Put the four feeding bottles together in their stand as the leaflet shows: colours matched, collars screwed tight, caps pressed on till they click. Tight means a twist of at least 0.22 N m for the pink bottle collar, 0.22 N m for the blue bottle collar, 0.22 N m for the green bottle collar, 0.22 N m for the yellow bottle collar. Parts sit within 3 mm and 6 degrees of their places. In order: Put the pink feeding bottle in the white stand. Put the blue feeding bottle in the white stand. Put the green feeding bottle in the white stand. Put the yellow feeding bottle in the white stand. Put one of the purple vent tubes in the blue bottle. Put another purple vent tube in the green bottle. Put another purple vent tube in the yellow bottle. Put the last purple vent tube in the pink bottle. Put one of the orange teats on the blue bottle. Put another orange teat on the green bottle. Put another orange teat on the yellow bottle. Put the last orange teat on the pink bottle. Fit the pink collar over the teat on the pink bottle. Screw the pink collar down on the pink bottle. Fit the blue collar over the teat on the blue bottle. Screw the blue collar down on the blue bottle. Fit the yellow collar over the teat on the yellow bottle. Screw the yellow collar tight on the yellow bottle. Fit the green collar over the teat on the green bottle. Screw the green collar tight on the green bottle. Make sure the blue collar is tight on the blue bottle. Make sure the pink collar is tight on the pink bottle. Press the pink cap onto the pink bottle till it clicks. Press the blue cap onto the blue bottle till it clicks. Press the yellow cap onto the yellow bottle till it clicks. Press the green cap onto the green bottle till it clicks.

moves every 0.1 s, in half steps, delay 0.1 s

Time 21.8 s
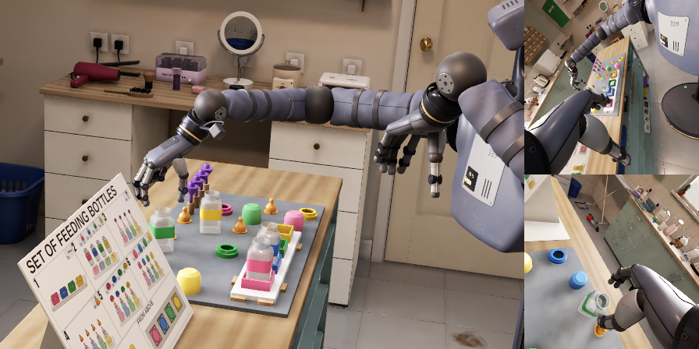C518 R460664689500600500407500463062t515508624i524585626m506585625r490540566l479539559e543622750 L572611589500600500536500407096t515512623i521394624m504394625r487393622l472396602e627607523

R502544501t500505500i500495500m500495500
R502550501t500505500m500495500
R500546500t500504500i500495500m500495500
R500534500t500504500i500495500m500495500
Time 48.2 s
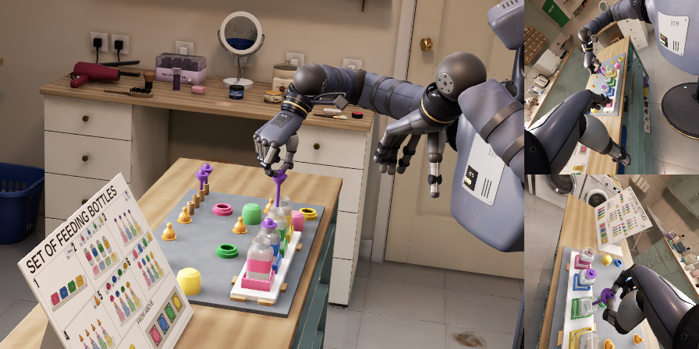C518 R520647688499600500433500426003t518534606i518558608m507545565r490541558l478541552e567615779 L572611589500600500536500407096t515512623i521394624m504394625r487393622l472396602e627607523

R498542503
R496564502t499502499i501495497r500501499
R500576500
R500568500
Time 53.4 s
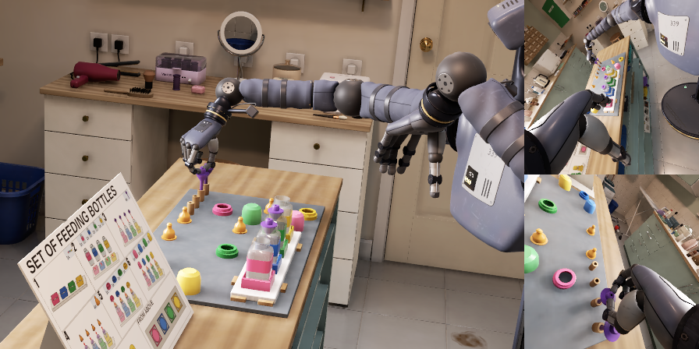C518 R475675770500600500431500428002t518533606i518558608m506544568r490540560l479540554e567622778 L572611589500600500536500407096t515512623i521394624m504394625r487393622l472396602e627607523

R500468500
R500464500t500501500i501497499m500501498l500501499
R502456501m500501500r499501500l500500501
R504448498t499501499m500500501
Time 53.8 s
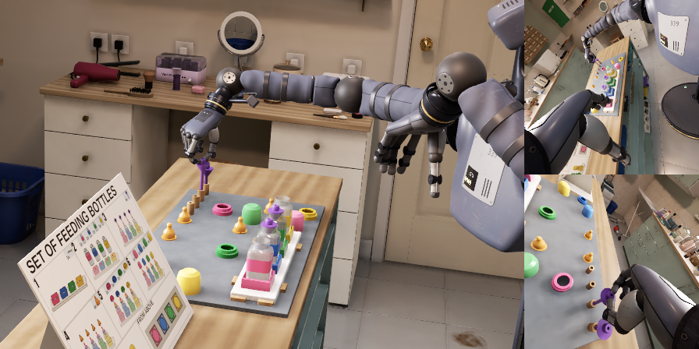C518 R475667770500600500431500428003t518533606i519558608m506544565r490541559l479541553e567620778 L572611589500600500536500407096t515512623i521394624m504394625r487393622l472396602e627607523

R512436486m500500502r500501501
R522428469500498500500i500497498r500500501l500500501
R541442448500496500500
R555462431500496500500
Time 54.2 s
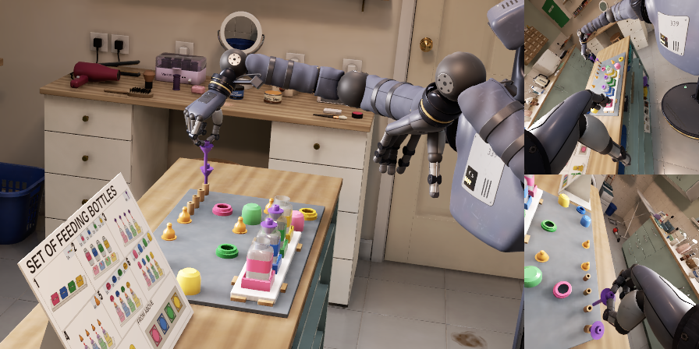C518 R479653765500600500431500427003t517533606i518558608m506544567r490541560l478541554e572616782 L572611589500600500536500407096t515512623i521394624m504394625r487393622l472396602e627607523

R562480423500496500500
R564492420498496499500
R564496417498496499500
R563496419498494499500i501496498
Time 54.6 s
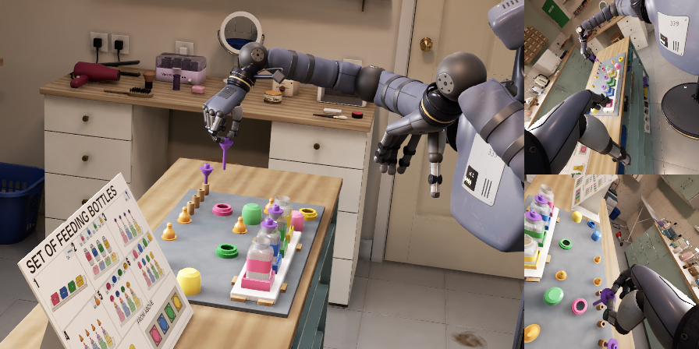C518 R493649748500600501434501425003t517533606i518558608m506544567r490541560l478541554e583614787 L572611589500600500536500407096t515512623i521394624m504394625r487393622l472396602e627607523

R563498419498494499500t500502499m500500499r500501499l501500499
R564496417498496499500r500501498
R564496420498496499500m500500498l500500498
R564496420498494499500
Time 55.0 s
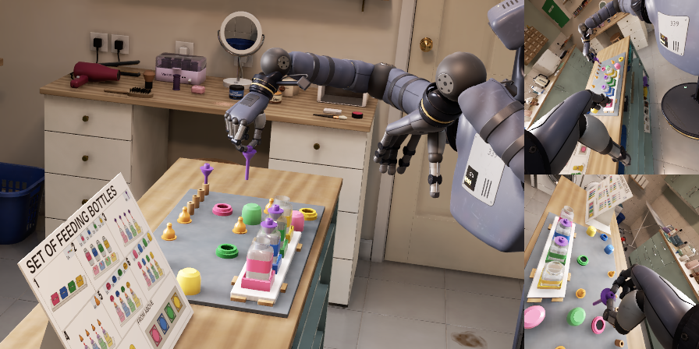C518 R507648730500600501436501423003t517534606i519558608m506544566r490542559l479541553e588613789 L572611589500600500536500407096t515512623i521394624m504394625r487393622l472396602e627607523

R563496419498494499500r500500499
R559496424500496500500
R548498438500496500500
R534498455
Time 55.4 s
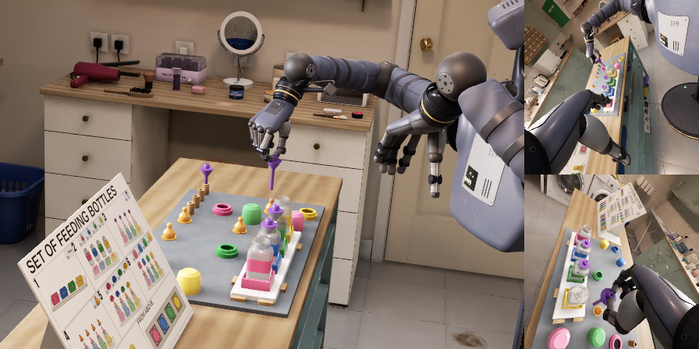C518 R520648713500600501439501421003t517534606i519558608m506544565r490542558l478541552e587613789 L572611589500600500536500407096t515512623i521394624m504394625r487393622l472396602e627607523

R517498478498498499500
Rt500501500i500497499m500500501r500500501l501500501
hold
Rt500501499m500500502r500500502l501500502
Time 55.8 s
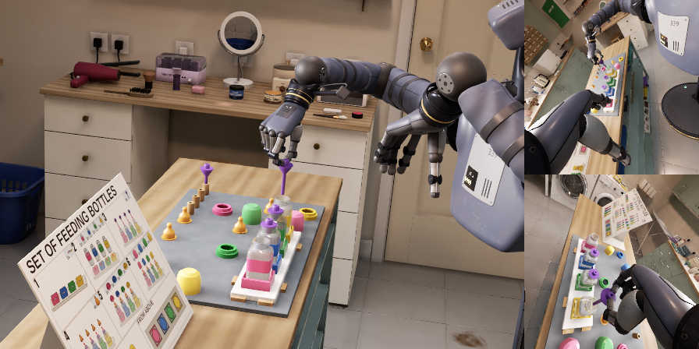C518 R523647709500600500440500420003t517533606i518558608m506544566r490542558l479541553e586613789 L572611589500600500536500407096t515512623i521394624m504394625r487393622l472396602e627607523

R500504500
R499520502
R498542503
R499564502
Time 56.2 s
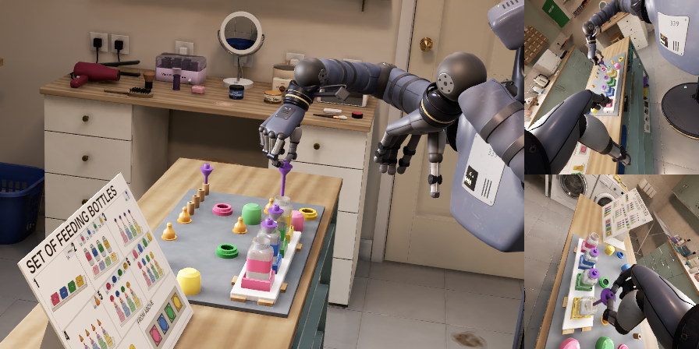C518 R523651709500600500440500420003t518533606i518559608m506544567r490542560l479541554e587613789 L572611589500600500536500407096t515512623i521394624m504394625r487393622l472396602e627607523

R500576500
R500566500
R500550500i501497499m500500501
R500526500t500501500i500499500m500500501
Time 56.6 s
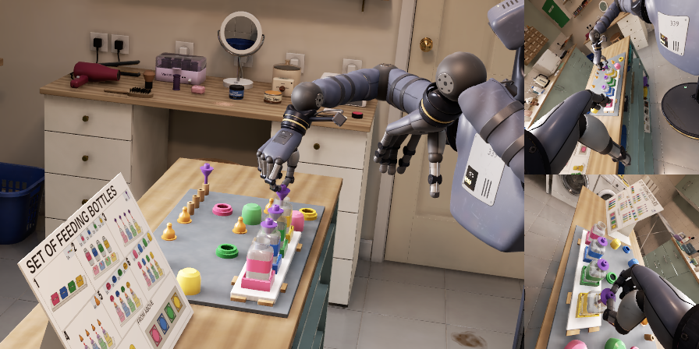C518 R523665709501600500440501420003t518533606i518559608m506544567r490542560l479541554e588614789 L572611589500600500536500407096t515512623i521394624m504394625r487393622l472396602e627607523

R500506500499498502500t500499500i500501500m500500499
Rt500498500i499502500m500500499
Rt500496500i499504500
Rt500495500i499505500
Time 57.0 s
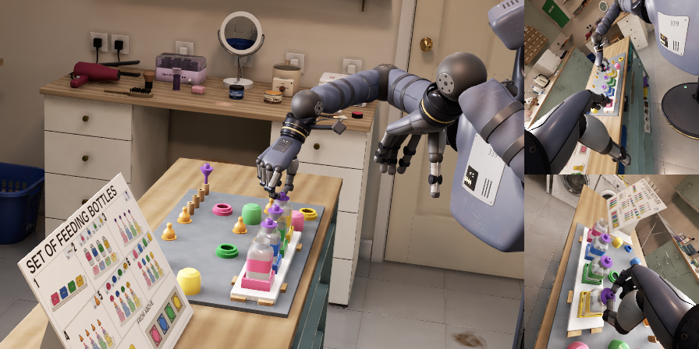C518 R523667709500600500441500419005t518532606i518560608m506544567r490542560l479541554e588614789 L572611589500600500536500407096t515512623i521394624m504394625r487393622l472396602e627607523

Rt500495500i499508500m500499503r500500502l500500502
Rt500498500i499507500m500499505l500499504
Ri499506500m500500506r500500502
R500498500r500500502l500499503
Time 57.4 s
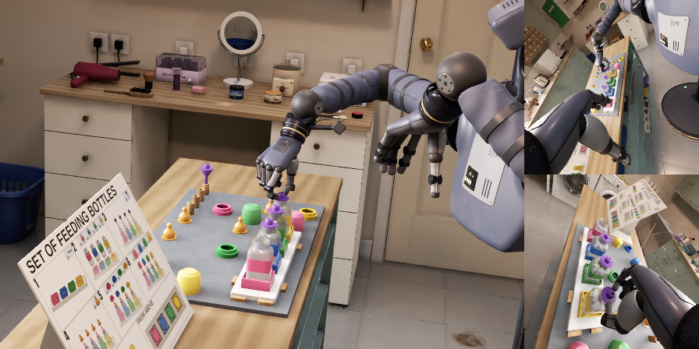C518 R523667709500600500441500419014t517527606i517568608m506543571r490542562l479540557e588614789 L572611589500600500536500407096t515512623i521394624m504394625r487393622l472396602e627607523

R499482502m500500503r500498504
R496466507t500503499i501497499m499500500r500499502
R482472531t500504499i501494499m500500497r500500498l501500497
R466486556t500499500i500500501m500500501r500500501l501500500
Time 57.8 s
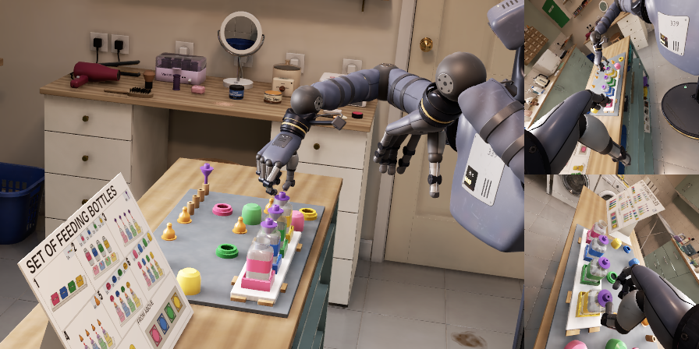C518 R522663710500600500441500419012t518529606i517568607m506543573r490541565l479539559e589613790 L572611589500600500536500407096t515512623i521394624m504394625r487393622l472396602e627607523

R452500576500502500500t500501500i500499500m500500501r500500501
R446510586501504498500t500498501i500500501m500500502r500499502l500500502
R445514591t499500500i500497499m500501500
R445514591500502500500t500499500i500499500m500500501r500500501
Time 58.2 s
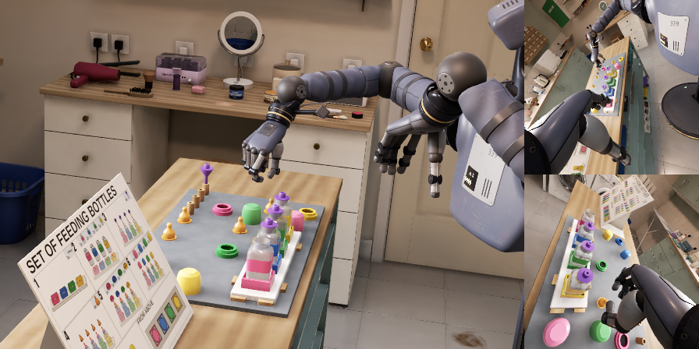C518 R511663728501600500440500420011t517529606i518566608m506543574r490540566l479539559e591612790 L572611589500600500536500407096t515512623i521394624m504394625r487393622l472396602e627607523

R444514590t500499500
R445512588502502501500
R445512588502504501500
R444514590
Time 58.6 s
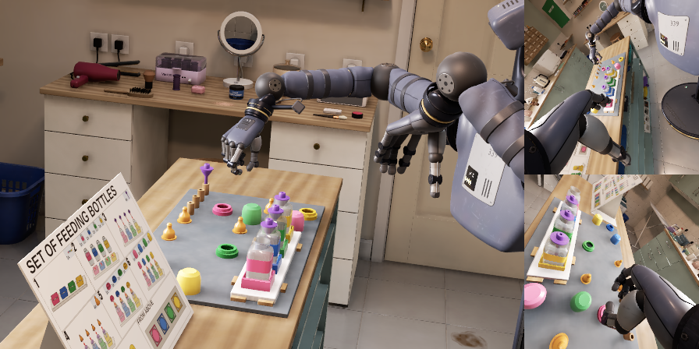C518 R499666748500600500438500421012t517528606i518566608m506543575r490540566l479539560e587614789 L572611589499600500536500407096t515512623i521394624m504394625r487393622l472396602e627607523

R445514591500502500500
R446512589
R444512590502504501500e442516472
R445512588
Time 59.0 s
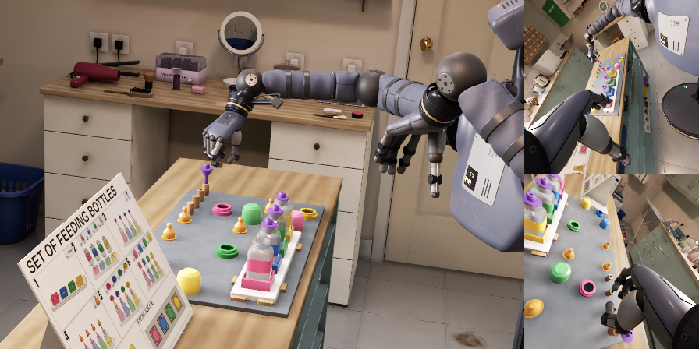C518 R487669768500600499437499422012t517528606i518566608m506543575r490540566l479539560e576619784 L572611589499600500536500407096t515512623i521394624m504394625r487393622l472396602e627607523

R455508573
R467508550503502499500
R482504527
hold
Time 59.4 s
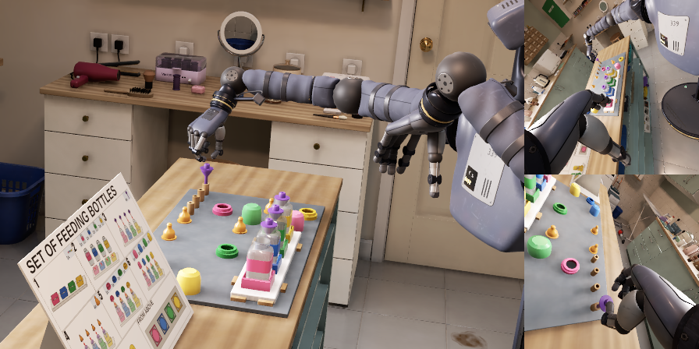C518 R478671782500600499436500423012t517528606i518566608m506543575r490540566l479539560e564621775 L572611589500600500536500407096t515512623i521394624m504394625r487393622l472396602e627607523

hold
hold
R499510502
R499522502t500504500i500496500
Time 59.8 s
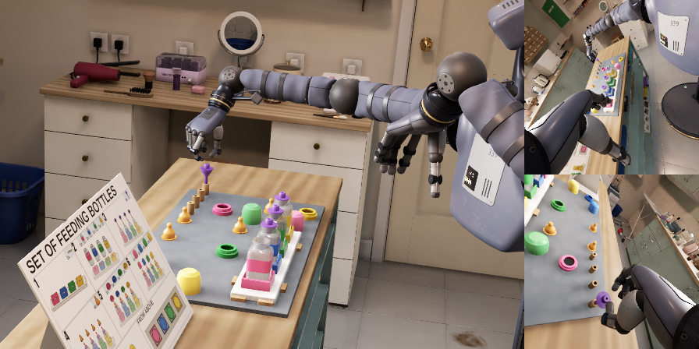C518 R478671782500600500436500423012t517528606i518566608m506543575r490540566l479539560e563622775 L572611589500600500536500407096t515512623i521394624m504394625r487393622l472396602e627607523

R500528500t500505500i500495500
R502524501i500495500
R502514501i500495500
R500504500t500502500i500495500
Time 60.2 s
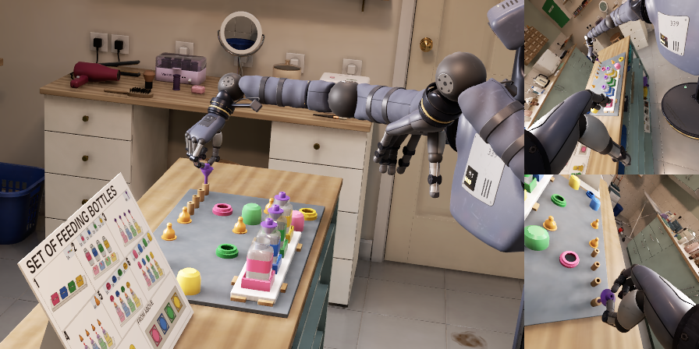C518 R478677782500600500436500423005t517532606i518561608m506543575r490540566l479539560e563623775 L572611589500600500536500407096t515512623i521394624m504394625r487393622l472396602e627607523

Rt500499500i500499500
Rt500500499i500498499m500500499r500500499l500500499
Rt501502498i501497497m500500497r500500497l500500497
Ri501497498l501500497
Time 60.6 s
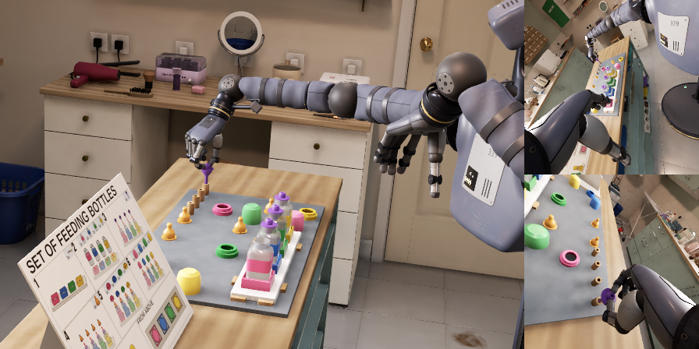C518 R478677782500600500436500423004t517532606i518559608m506543574r490540566l479539559e563623775 L572611589500600500536500407096t515512623i521394624m504394625r487393622l472396602e627607523

R500498500t501503499i501496499m500500497r500500497
R501492498t500501500i500498500m500500497r500500497l501500498
R501484498m500500497r500500497
R502478501m500500497r500501498l500501498
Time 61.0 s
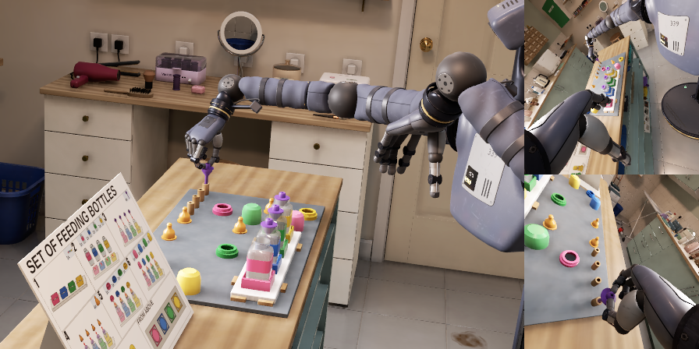C518 R478676782500600500436500423003t518533606i518559608m506543570r490540562l479539556e563623775 L572611589500600500536500407096t515512623i521394624m504394625r487393622l472396602e627607523

R502472501
R500468500m500501500
R500464500
R501454496
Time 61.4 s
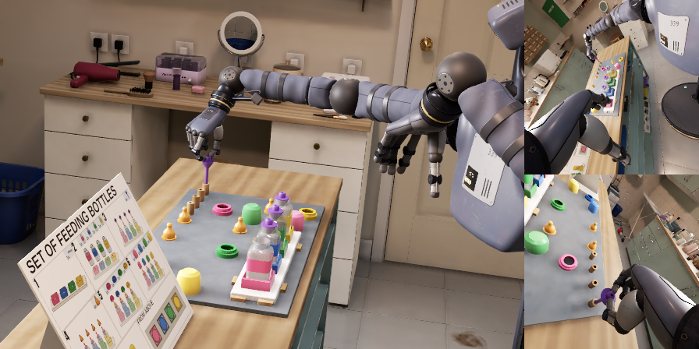C518 R478670782500600500436500423003t518533606i518559608m506544568r491541560l479540554e564621776 L572611589500600500536500407096t515512623i521394624m504394625r487393622l472396602e627607523

R503444485
R511442457
R520448429
R524464408
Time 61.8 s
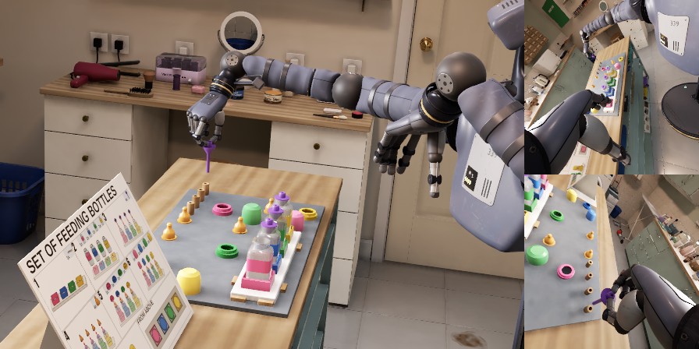C518 R479658776500600500436501423004t518533606i518559608m506544568r491541560l479540554e569617780 L572611589500600500536500407096t515512623i521394624m504394625r487393622l472396602e627607523

R526480395
R526492390t499501499i500497498e528490519
R528494392t499502499i501496498m500500499
R527494393t499503499i501495498r499501499
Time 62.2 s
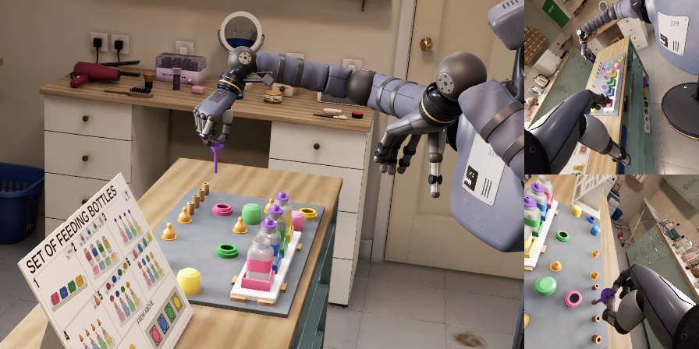C518 R485654753500600501436501423003t518533606i518559608m506544568r491541560l479540554e576616784 L572611589500600500536500407096t515512623i521394624m504394625r487393622l472396602e627607523

R527494393t500503499m500500498r499501498l500501499
R526492390m500500498
R526492390499500502500
R527494393l500500499
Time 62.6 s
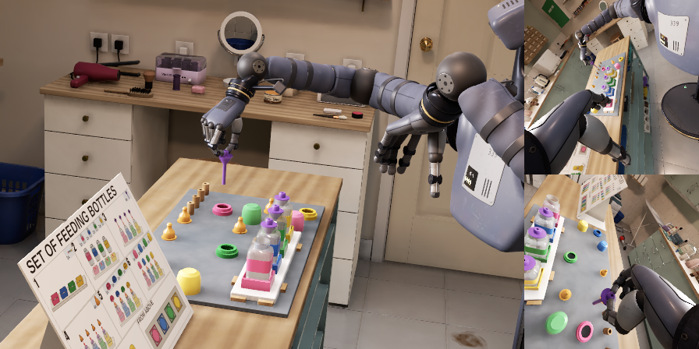C518 R491652729500600501436501423003t517533606i518558608m506544566r490542559l479541553e574616783 L572611589500600500536500407096t515512623i521394624m504394625r487393622l472396602e627607523

R527494393
R527492393t500502499e462500475
R525492392i500497499e460498474
R526494390m500500501r500500501l501500501
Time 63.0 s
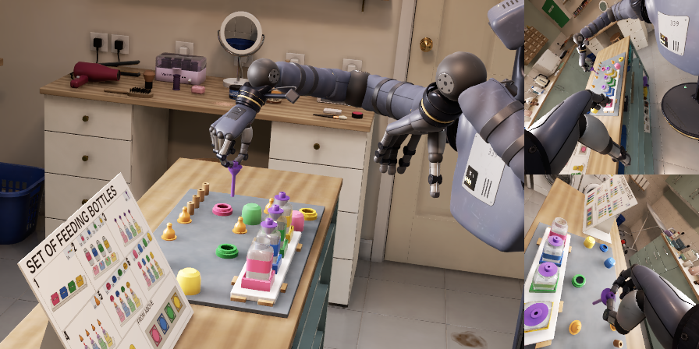C518 R497651705500600500436500423003t517533606i518558608m506544565r490542558l478541553e566617778 L572611589500600500536500407096t515512623i521394624m504394625r487393622l472396602e627607523

R528494392m500500502
R527492393l501499502
R527492393t500501499r500500501l500499501
R527494393
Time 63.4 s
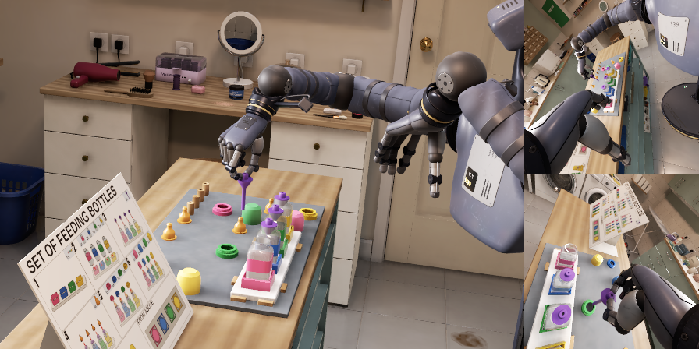C518 R503649681500600500436500423003t517533606i518559609m506544567r490542560l479540554e554618767 L572611589500600500536500407096t515512623i521394624m504394625r487393622l472396602e627607523

R527494393e444494428
R527494393499502502500e448492426
R527494396e451492418
R523494414
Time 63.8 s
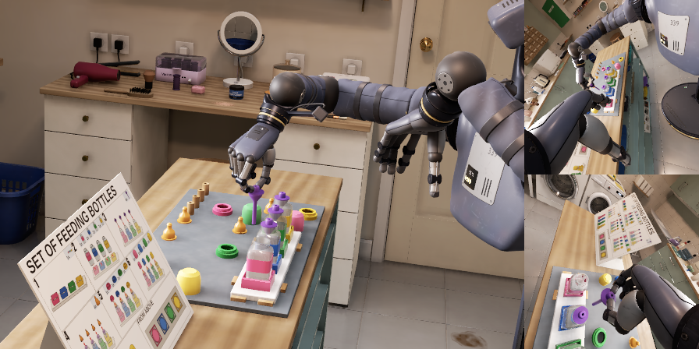C518 R509648657500600500435500424003t518533606i518559609m506544567r490542560l478540554e542617750 L572611589500600500536500407096t515512623i521394624m504394625r487393622l472396602e627607523

R513494439
R507498471
R503500492
hold
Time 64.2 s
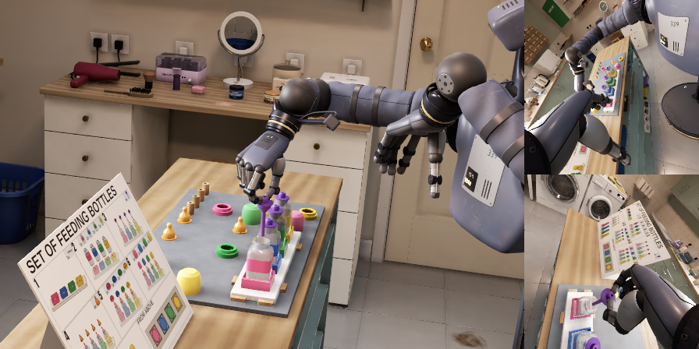C518 R511647646499600500435500424003t518533606i518559609m506544567r490542560l478540554e539616743 L572611589500600500536500407096t515512623i521394624m504394625r487393622l472396602e627607523

R502500501
R500502500
R499520502
R498542503501500498500
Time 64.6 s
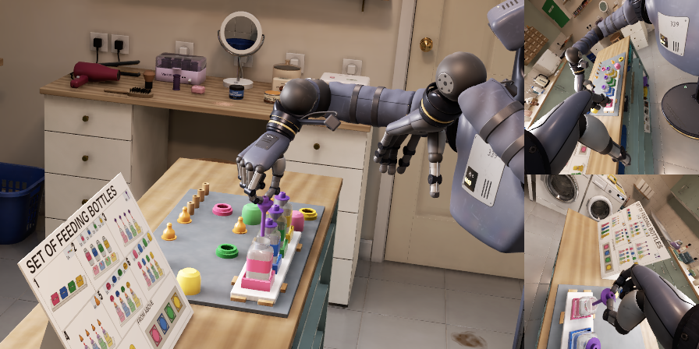C518 R511648646499600500435499424003t518533606i518559609m506544567r490542560l478540554e539617743 L572611589500600500536500407096t515512623i521394624m504394625r487393622l472396602e627607523

R499564502
R499576502
R502568501
R500548500
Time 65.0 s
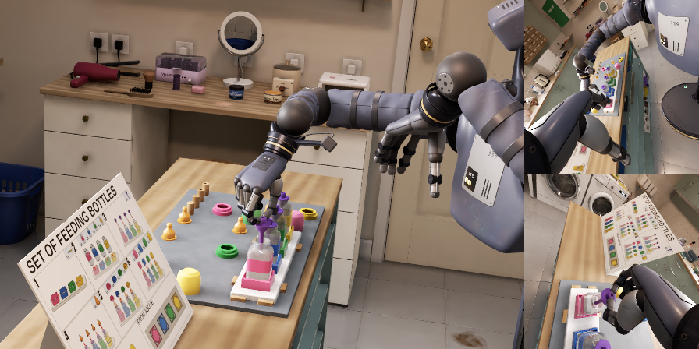C518 R511662647500600501435501424003t518533606i518559609m506544567r490542560l478540554e540624744 L572611589500600500536500407096t515512623i521394624m504394625r487393622l472396602e627607523

R500526500500498500500t500501500i500499500
Rt500499500i500501500
Rt500498500i500502500
Rt500496500i500503500
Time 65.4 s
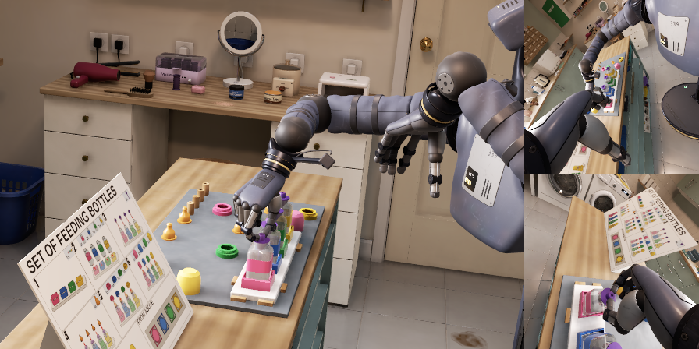C518 R511667647500600500436501423004t518532606i518560609m506544567r490542560l478540554e540626744 L572611589500600500536500407096t515512623i521394624m504394625r487393622l472396602e627607523

Rt500495500i499504500
Rt500495500i499508499m500500503r500500502l500500502
Rt500498500i499508499m500499505r500498503l500500503
R500494500t499498500m500500505r500498503
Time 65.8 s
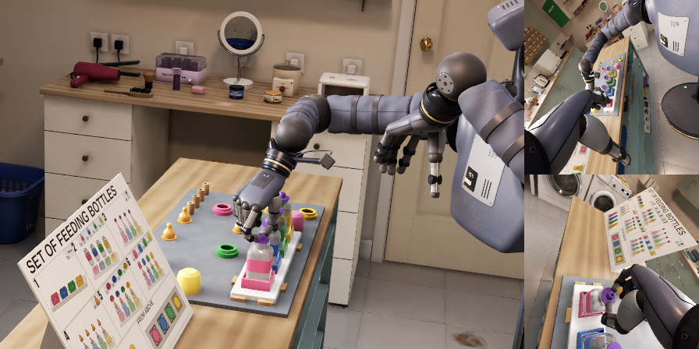C518 R511667647500600500436501423013t518527606i517566608m506544569r490541561l478540556e540626745 L572611589500600500536500407096t515512623i521394624m504394625r487393622l472396602e627607523

R499478502i500501500r500499503e499484502
R495462508t500499500m500500502l500500502e500476507
R481458526r500500502e505476518
R467464540l501500501
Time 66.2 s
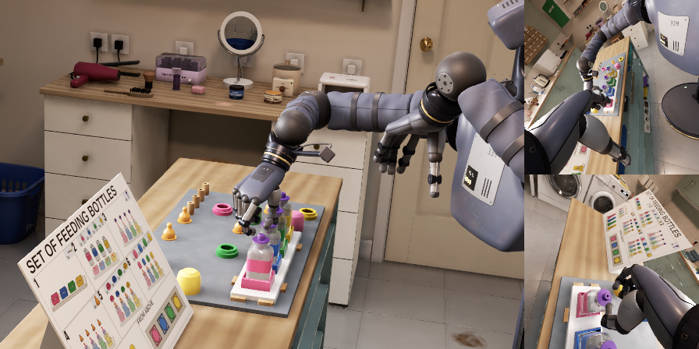C518 R510661648500600500436501423016t517525606i517569608m506544574r490540565l478540558e541622746 L572611589500600500536500407096t515512623i521394624m504394625r487393622l472396602e627607523

R465480542500502500500l501499501
R473494535
R485498519
hold
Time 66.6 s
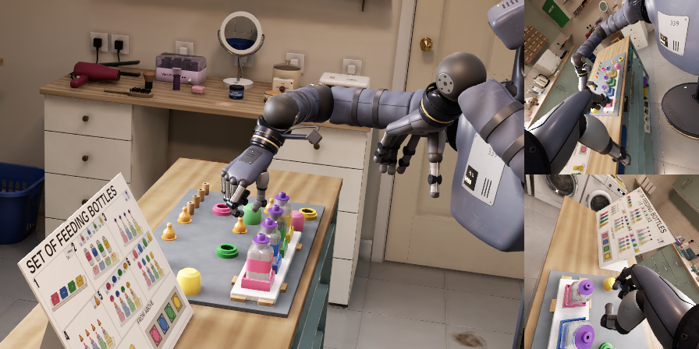C518 R504658656500600500435500424016t517525606i517569608m506543574r490540566l479539560e543621751 L572611589500600500536500407096t515512623i521394624m504394625r487393622l472396602e627607523

R500500500
hold
hold
Rt500497505i500505507m500500506
Rt501487514i501517516m499503523
